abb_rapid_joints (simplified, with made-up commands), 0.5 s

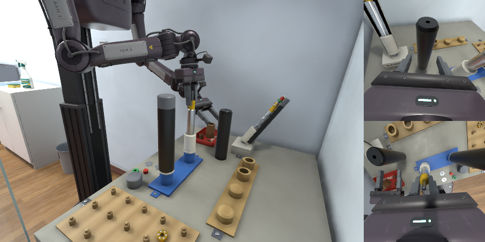R joints 8 3 -30 97 -2 -98 59, 463 -57 259, 12 -6 -99, -46 -89 0, 21. L joints -2 14 -24 77 -12 -7 9, 534 67 156, 73 -46 -50, -53 -85 0, 66. Torso joints 927. Base. Camera 617 -699 420, -27 90 -34, 96 29 3
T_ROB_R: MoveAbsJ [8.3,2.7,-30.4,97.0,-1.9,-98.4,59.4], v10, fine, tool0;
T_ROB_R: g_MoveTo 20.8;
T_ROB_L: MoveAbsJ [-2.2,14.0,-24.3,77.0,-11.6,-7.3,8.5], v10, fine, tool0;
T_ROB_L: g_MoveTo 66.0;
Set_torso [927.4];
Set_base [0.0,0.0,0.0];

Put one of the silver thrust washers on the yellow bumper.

T_ROB_R: MoveAbsJ [8.2,2.6,-30.2,97.8,-1.9,-99.3,59.2], v20, fine, tool0;
T_ROB_R: g_MoveTo 35.8;
T_ROB_L: MoveAbsJ [-2.4,14.1,-24.3,77.2,-11.6,-7.2,8.5], v10, fine, tool0;
Set_base [-0.1,0.0,0.0];
